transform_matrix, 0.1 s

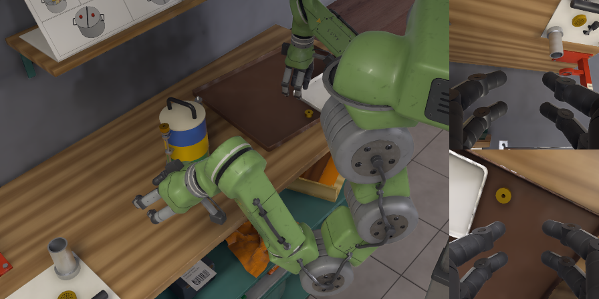R 455 -313 118, 6 3 -100, -14 99 2, 36, tips 18 -26 146, 18 26 146, -18 26 146, -18 -26 146. L 420 321 277, 75 1 -66, -2 100 0, 35, tips 18 26 147, 18 -26 146, -18 -26 146, -18 26 146. Base. Camera -103 784 997, 45 -59 -67, -83 -56 -6
right matrix: -0.987 -0.144 0.064 0.455 -0.143 0.989 0.027 -0.313 -0.067 0.018 -0.998 0.118; gripper: 0.036; thumb: 0.018 -0.026 0.146; index: 0.018 0.026 0.146; middle: -0.018 0.026 0.146; ring: -0.018 -0.026 0.146
left matrix: -0.665 -0.017 0.747 0.420 -0.012 1.000 0.012 0.321 -0.747 -0.001 -0.665 0.277; gripper: 0.035; thumb: 0.018 0.026 0.147; index: 0.018 -0.026 0.146; middle: -0.018 -0.026 0.146; ring: -0.018 0.026 0.146
base: 0.000 0.000 0.000

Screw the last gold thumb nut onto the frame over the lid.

right matrix: -0.946 -0.317 0.069 0.444 -0.316 0.948 0.026 -0.336 -0.074 0.003 -0.997 0.082; thumb: 0.018 -0.025 0.146; middle: -0.018 0.025 0.146
left matrix: -0.665 -0.018 0.747 0.420 -0.012 1.000 0.013 0.321 -0.747 -0.001 -0.665 0.277; gripper: 0.036; index: 0.018 -0.026 0.147; middle: -0.018 -0.026 0.147; ring: -0.018 0.026 0.147
